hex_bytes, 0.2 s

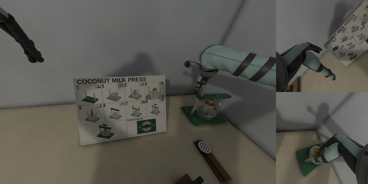R 343 244 420, 0 100 1, 78 0 62, 7, tips 14 23 104, 14 47 105, 5 38 53. L -201 63 152, 0 100 0, 20 0 -98, 81, tips 13 10 103, 18 -89 104, 3 -90 105. Base. Camera 454, 3 57 82, 100 -6 0

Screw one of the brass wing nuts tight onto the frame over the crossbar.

74C84A7BD8058089C5FFF800800800800800800800800800800800800800800800000800800800800800800800800800800800800
